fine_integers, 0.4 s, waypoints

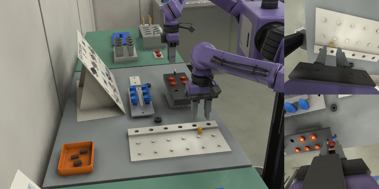R 437 -11 146, 0 0 -100, 21 -98 0, 25. L 331 373 79, 0 0 -100, 98 21 0, 32. Base. Camera 404 1249 595, 12 -89 -44, -99 -11 -5
43701,-1101,14636,31205,3345,59,2505,33060,37278,7925,19791,24374,3,3239,0,0,0

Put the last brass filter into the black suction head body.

43699,-1098,14644,31225,3331,85,2011,32690,36908,3478,19799,24381,-19,3239,-4,-3,-1
